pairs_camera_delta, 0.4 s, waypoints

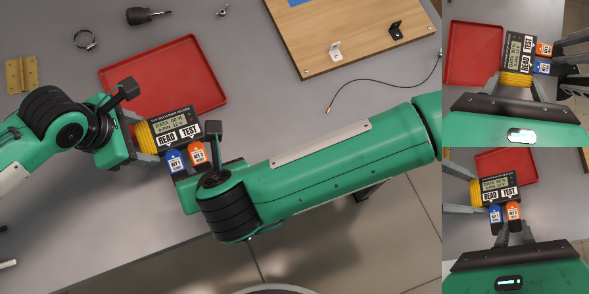R -27 42 867, -19 -17 97, 94 -32 13, 27. L -129 -11 889, 47 13 88, 34 89 -31, 65. Camera 1740, 1 -33 -94

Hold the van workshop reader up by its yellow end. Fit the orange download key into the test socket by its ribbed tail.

R: position x=+0 y=-3 z=+0 rotation rx=+0.3 ry=-0.1 rz=-0.5 grip=+10 | L: position x=-1 y=-1 z=-1 rotation rx=+0.2 ry=+0.0 rz=-0.3 grip=-10
